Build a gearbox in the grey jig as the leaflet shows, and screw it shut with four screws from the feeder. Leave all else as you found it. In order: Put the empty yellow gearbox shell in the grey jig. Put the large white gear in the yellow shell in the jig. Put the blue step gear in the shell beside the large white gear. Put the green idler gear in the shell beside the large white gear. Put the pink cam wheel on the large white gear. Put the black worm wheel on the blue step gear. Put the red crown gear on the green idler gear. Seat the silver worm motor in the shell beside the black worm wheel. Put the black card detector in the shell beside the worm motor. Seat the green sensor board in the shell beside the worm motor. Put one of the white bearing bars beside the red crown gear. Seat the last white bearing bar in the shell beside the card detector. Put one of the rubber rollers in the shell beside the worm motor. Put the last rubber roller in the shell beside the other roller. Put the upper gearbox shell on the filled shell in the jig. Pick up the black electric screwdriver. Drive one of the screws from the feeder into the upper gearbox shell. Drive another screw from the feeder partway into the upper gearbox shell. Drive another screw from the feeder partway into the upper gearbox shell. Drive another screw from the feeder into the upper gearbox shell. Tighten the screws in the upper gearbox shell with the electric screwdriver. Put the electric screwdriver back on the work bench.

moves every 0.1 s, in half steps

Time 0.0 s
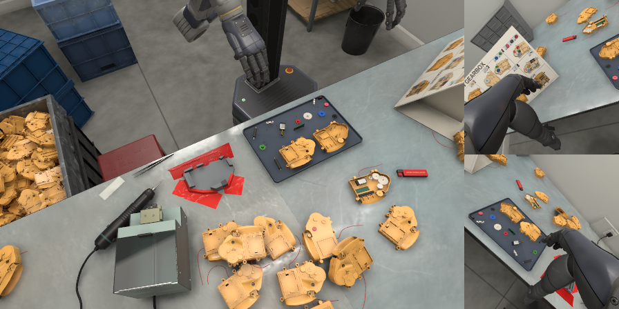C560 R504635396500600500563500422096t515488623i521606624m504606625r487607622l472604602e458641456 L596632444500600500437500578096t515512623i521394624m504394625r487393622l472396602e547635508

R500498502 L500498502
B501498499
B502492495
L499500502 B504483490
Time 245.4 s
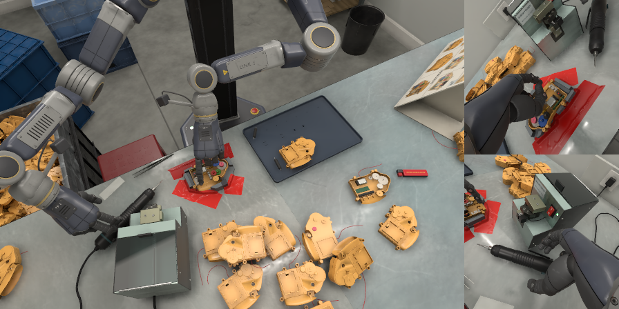C560 R414665306512595528574510433060t515510624i523584625m506585625r490540566l479539560e394630381 L472674346500600500497500600000t533422594i529390621m505460564r490462559l478462554e546621398

L513502534500528500500
L509502527500524500500
L506500517502516500500
L505500511502508500500
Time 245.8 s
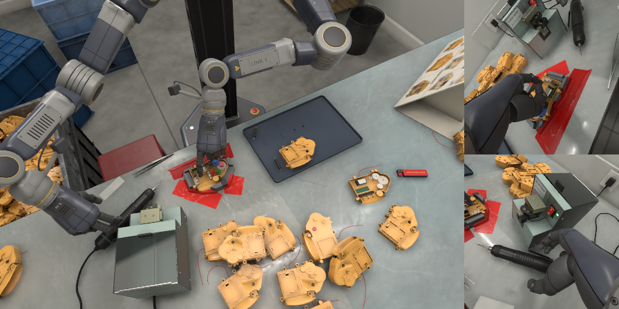C560 R414665306512595528574510433060t515510624i523584625m506585625r490540566l479539560e394630381 L474674351500600500513500599000t533422594i529390621m505460564r490462559l478462554e553623400

hold
hold
hold
L502510500
L501520498
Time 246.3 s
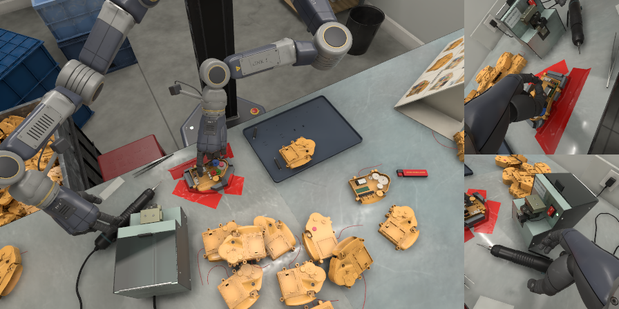C560 R414665306512595528574510433060t515510624i523584625m506585625r490540566l479539560e394630381 L474675351500600500513500599000t533422594i529390621m505460564r490462559l478462554e554623401

L500522498e496504501
L500518498
L500510498
L498502500
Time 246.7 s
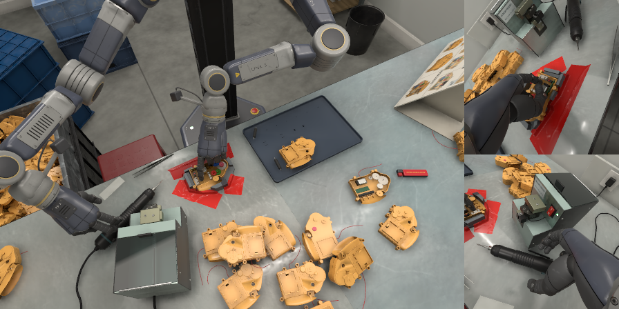C560 R414665306512595528574510433060t515510624i523584625m506585625r490540566l479539560e394630381 L474679350500600501513499599000t533422594i529390621m505460564r490462559l478462554e553625401

L498498500
L498496500
hold
L499494502
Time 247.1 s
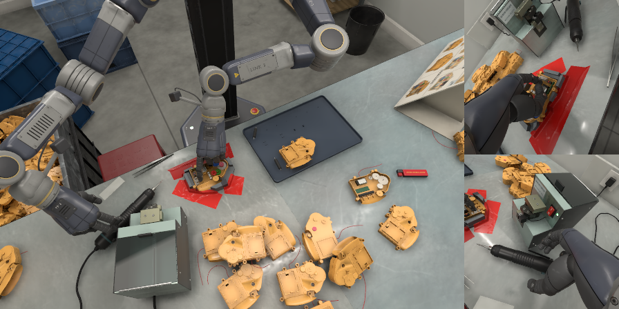C560 R414665306512595528574510433060t515510624i523584625m506585625r490540566l479539560e394630381 L473679350500600500513500599000t533422594i529390621m505460564r490462559l478462554e552624401

L499494502
L499496502
hold
L500498502
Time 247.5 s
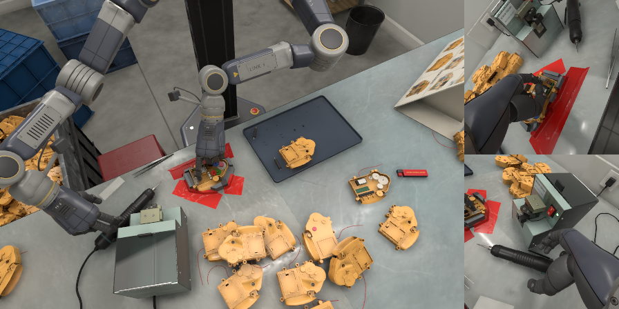C560 R414665306512595528574510433060t515510624i523584625m506585625r490540566l479539560e394630381 L473678350500600500513500599000t533422594i529390621m505460564r490462559l478462554e552624401

hold
hold
hold
hold
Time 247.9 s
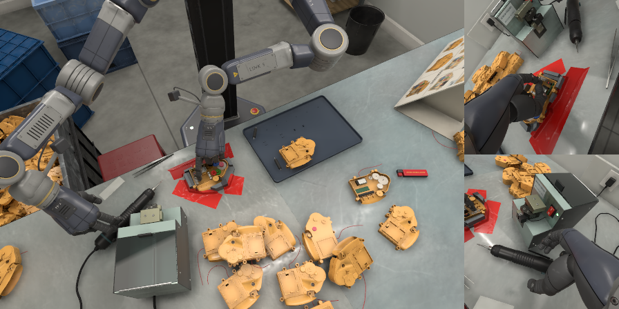C560 R414665306512595528574510433060t515510624i523584625m506585625r490540566l479539560e394630381 L473678350500600500513500599000t533422594i529390621m505460564r490462559l478462554e552624401

hold
L500500502
L500502502
hold
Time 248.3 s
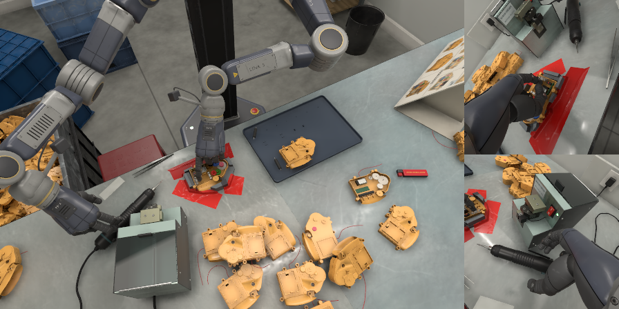C560 R414665306512595528574510433060t515510624i523584625m506585625r490540566l479539560e394630381 L472679349500600500513500599000t533422594i529390621m505460564r490462559l478462554e552624401

L501502504
hold
L503500503
L505498503
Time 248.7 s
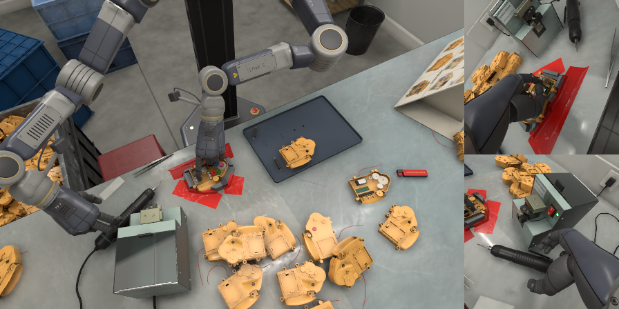C560 R414665306512595528574510433060t515510624i523584625m506585625r490540566l479539560e394630381 L473679350500600500513500599000t533422594i529390621m505460564r490462559l478462554e552625401

hold
L503498503
hold
L503500503
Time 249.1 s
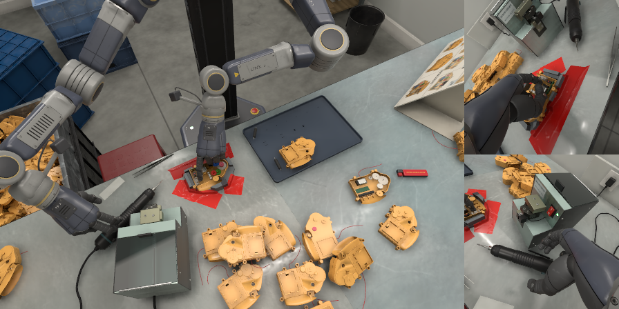C560 R414665306512595528574510433060t515510624i523584625m506585625r490540566l479539560e394630381 L473679350500600500513500599000t533422594i529390621m505460564r490462559l478462554e552625401

L505500503
L505498503
hold
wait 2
L502492501
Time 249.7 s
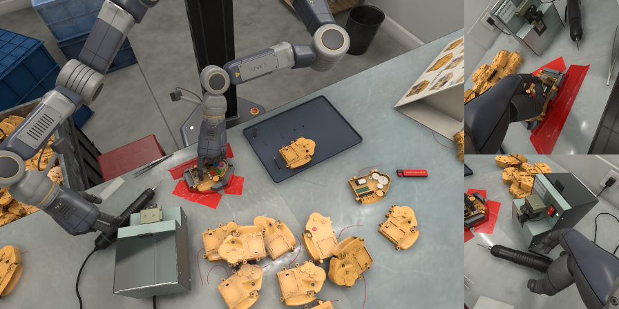C560 R414665306512595528574510433060t515510624i523584625m506585625r490540566l479539560e394630381 L474679350500600500513500599000t533422594i529390621m505460564r490462559l478462554e553625401

L502484501
L500474502
L501468504
L501470504
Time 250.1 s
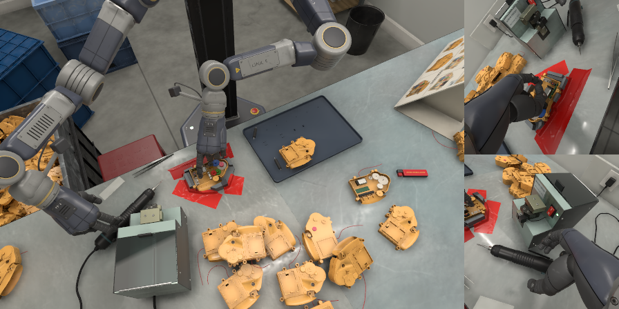C560 R414665306512595528574510433060t515510624i523584625m506585625r490540566l479539560e394630381 L474674350500600500513500599000t533422594i529390621m505460564r490462559l478462554e553623400

L500476502e500484494
L500486502
hold
hold
hold
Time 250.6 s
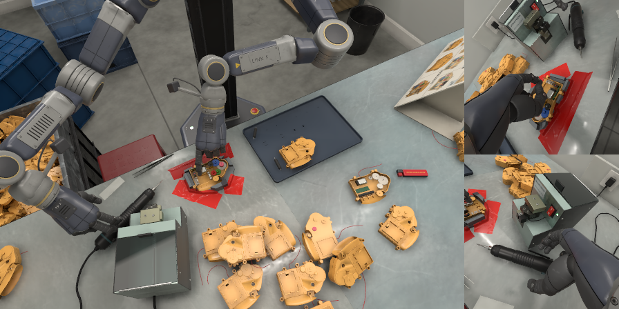C560 R414665306512595528574510433060t515510624i523584625m506585625r490540566l479539560e394630381 L474671350500600500513500599000t533422594i529390621m505460564r490462559l478462554e553621400

Lt500506508i498500501m500499501
Lt497527524i494501502m500499504r500500501
Lt490564532i490503502m501498507r500499503l500500501
Lt487576522i491505502m501499506l501500502
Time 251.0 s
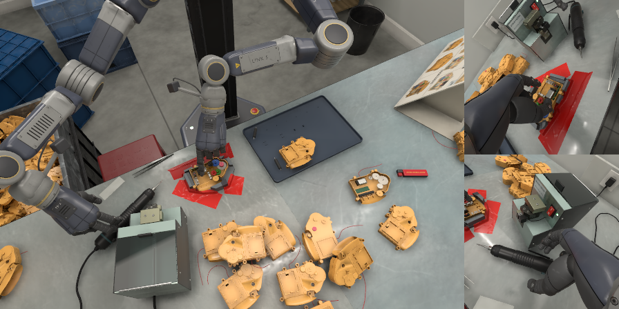C560 R414665306512595528574510433060t515510624i523584625m506585625r490540566l479539560e394630381 L474671350500600500513500599021t528461624i521392623m506459569r490462561l478462555e553621400

Lt485563507i492504501m501497507r500498505l500499504
Lt490537496
Lm500498503r500499503l500499503
Lr500499502
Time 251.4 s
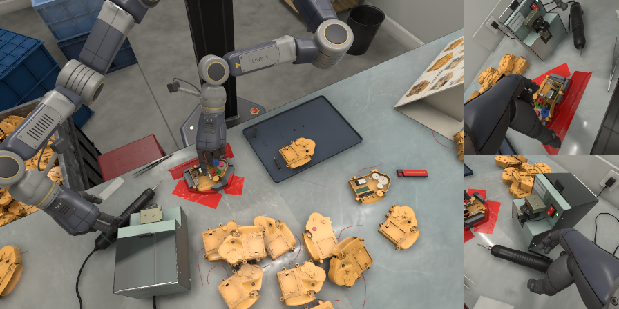C560 R414665306512595528574510433060t515510624i523584625m506585625r490540566l479539560e394630381 L474671350500600500513500599071t516511623i515395624m506456574r490460565l478461559e553621400

Lt499494501i500504501
L500498498500496502500t499489501i500511501
L498498492501492506500t500487501i500512501
L495500487502484508500t500490498i500514495
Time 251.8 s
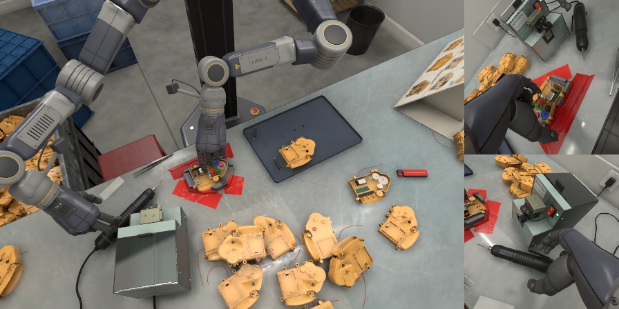C560 R414665306512595528574510433060t515510624i523584625m506585625r490540566l479539560e394630381 L473671349497600501508499600054t515500625i515406625m506456574r490460566l478461559e553621400

L493502481503476512500t500490493i500513488
L492502477502472514500t500488485i501513483
L492500475502470514500t500489484i501510487
L490500476502470516500t501490488i501510493
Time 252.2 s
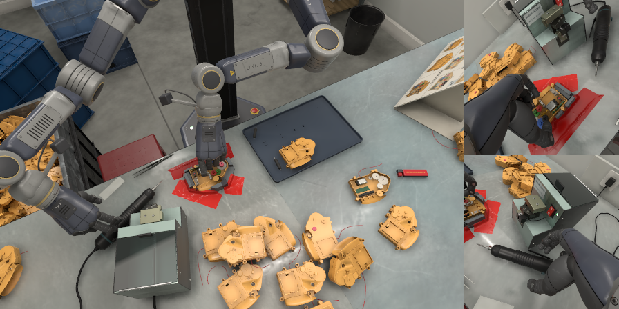C560 R414665306512595528574510433060t515510624i523584625m506585625r490540566l479539560e394630381 L471672343486599502487497599031t516485610i516423608m506456574r490460566l478461560e548624399

L490500476500470516500t501488495i501510499e477504498
L490500476498470515500i500505500e474502496
L490500476498470515500t501496499i501505500e475506498
L492502477498472515500e477506498
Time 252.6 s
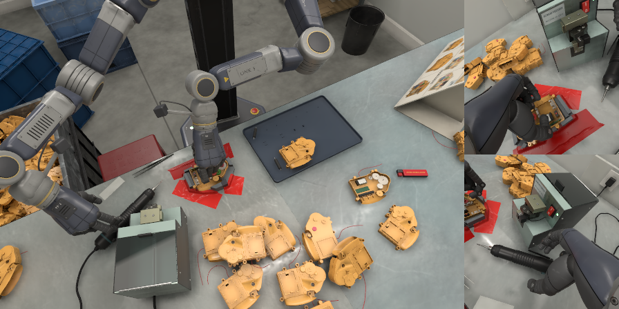C560 R414665306512595528574510433060t515510624i523584625m506585625r490540566l479539560e394630381 L468672337475597497465494593017t517476606i517431608m506456574r490460566l478461560e543625399

L493502481497476513500t500501500
L495504487498482509500t500498500
L497508495497490505500t500497500
L500512500499496502500t500500499i500501500
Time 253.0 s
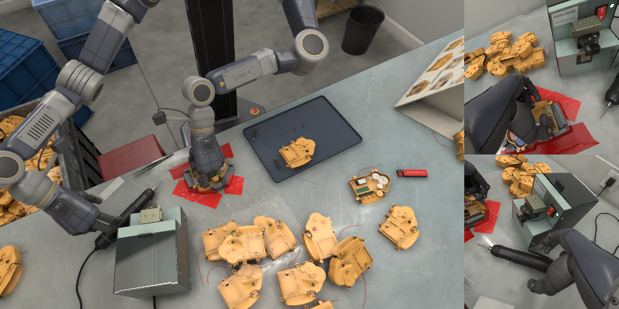C560 R414665306512595528574510433060t515510624i523584625m506585625r490540566l479539560e394630381 L466674334470595492455493589015t517474606i518433608m506456574r490460566l478461560e540626399

L500516502500498500500t500498499i500504499m500500499r500500499l501500499
L500514502t500499500i500501500m499500500r499500500l501500500
L500512502t500497500i500502499m500500499r500500499l500500499
Lt501499501i500498501m500500501r500500501l500500501
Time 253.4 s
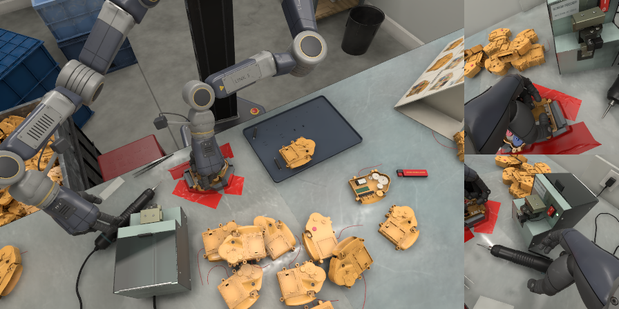C560 R414665306512595528574510433060t515510624i523584625m506585625r490540566l479539560e394630381 L466677334470595492454493589012t517473606i518435607m506456573r490460565l479461559e539628399

hold
hold
hold
L502506501498502500500
L500512502498506500500
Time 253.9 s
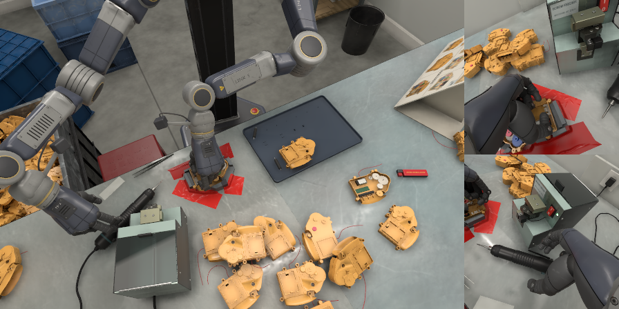C560 R414665306512595528574510433060t515510624i523584625m506585625r490540566l479539560e394630381 L466678334470595492455493589013t518472607i518433608m506456574r490460566l479461560e539628400

L500512502
L500510500500504500500
L498510500
L499508502
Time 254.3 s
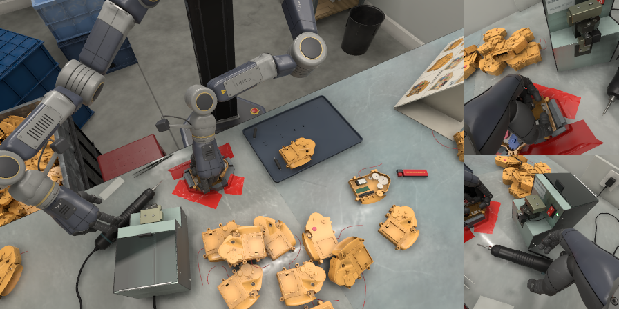C560 R414665306512595528574510433060t515510624i523584625m506585625r490540566l479539560e394630381 L466681333469595493458493590013t518472607i518433608m506456574r490460566l479461560e539629400

hold
hold
hold
Lt500496500i500504500
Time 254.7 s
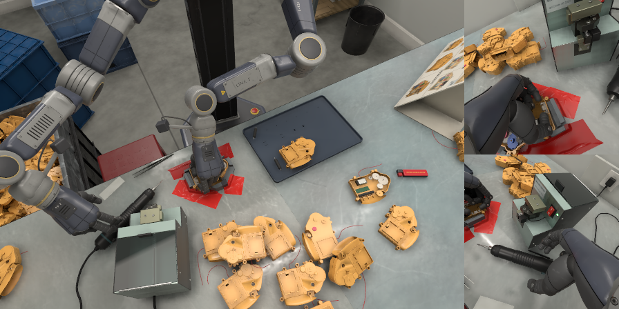C560 R414665306512595528574510433060t515510624i523584625m506585625r490540566l479539560e394630381 L466681333469595493458493590013t518472607i518433608m506456574r490460566l479461560e539630400

Lt499495500i500505500
Li500505500
Lt500498500i501505500
Lt500500499i500502499m500500499r500500499l500500499
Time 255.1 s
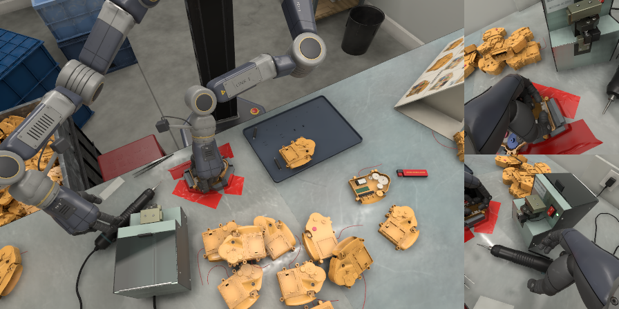C560 R414665306512595528574510433060t515510624i523584625m506585625r490540566l479539560e394630381 L466681333469595493458493590009t517470607i518436609m506456574r490460566l479461560e539630400

Lt501497497i501504497m500500497r500500497l501500497
Li501504497
Lt501494498i501505498m500500497r500500497
Lt500495498m500500497r500500497l501500497
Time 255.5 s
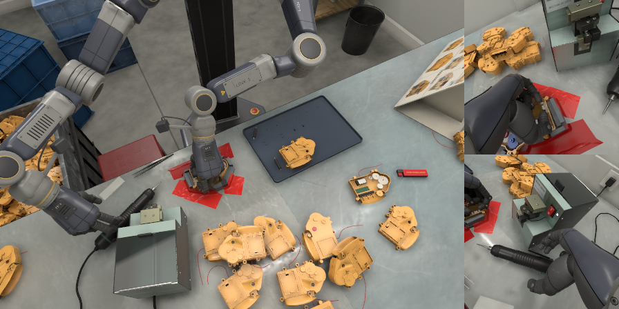C560 R414665306512595528574510433060t515510624i523584625m506585625r490540566l479539560e394630381 L466681333469595493458493590009t518470606i518437608m506456571r490460563l479461557e539630400

Lm500500497
Lm500500497r500500497
Lm500500497r500500497l500500498
hold
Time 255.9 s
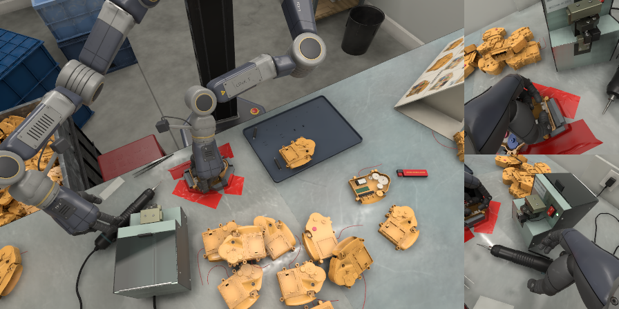C560 R414665306512595528574510433060t515510624i523584625m506585625r490540566l479539560e394630381 L466681333469595493458493590009t518470607i518437608m506456568r490460560l479461554e539630400

Lm500500497r500499497l500499498
L500498502501500496500
L499498502502500491500m500500497l500499498
L499496502503500487500
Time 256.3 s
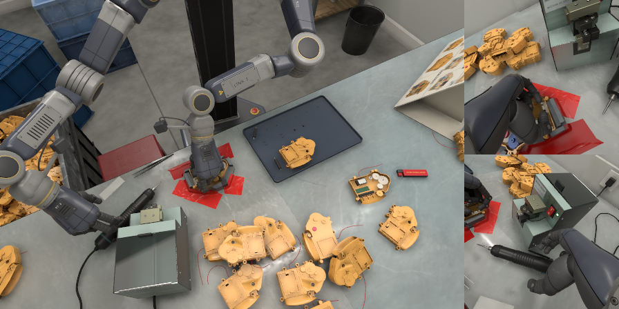C560 R414665306512595528574510433060t515510624i523584625m506585625r490540566l479539560e394630381 L465681333473596493457494590009t518470607i518437608m506456565r490459558l479460552e537629400

L499496502506500482500t500497498i500504498m500499499r499498499l500499499
L499496502508500482500t500498499i500503499m500499501r499498500l500499501
L499494502508500482500m500500503r500499502l500500502
L499496502508500482500e461474493
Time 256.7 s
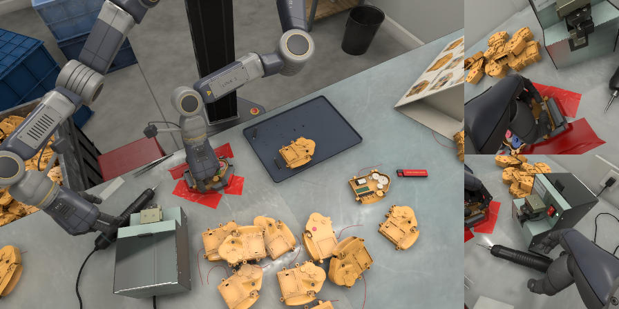C560 R414665306512595528574510433060t515510624i523584625m506585625r490540566l479539560e394630381 L466681333486599499457495590009t518470607i518437608m506455565r490458558l478459552e530625398

L498496500508500483500i501504499m500501503r500501502l501501502
L499498502508500483500
L499498502506500484500t500498500i501503499m500500501
L499498502504500491500t500498499i500503498m500499499l500499500
